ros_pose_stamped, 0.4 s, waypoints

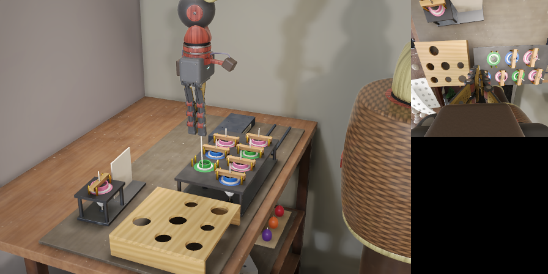R 528 166 220, -1 0 -100, 0 -100 0, 1. Base. Camera 89 1158 687, 36 -84 -41, -92 -39 0
pose: {position: {x: 0.5284, y: 0.1665, z: 0.2197}, orientation: {x: 1.000, y: 0.001, z: -0.003, w: 0.002}}
gripper: {position: 0.0007}
base: {forward: 0.0000, left: 0.0000, turn_left: 0.000}

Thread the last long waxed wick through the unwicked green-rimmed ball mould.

pose: {position: {x: 0.5284, y: 0.1669, z: 0.2171}, orientation: {x: 1.000, y: 0.001, z: -0.002, w: -0.001}}
gripper: {position: 0.0001}
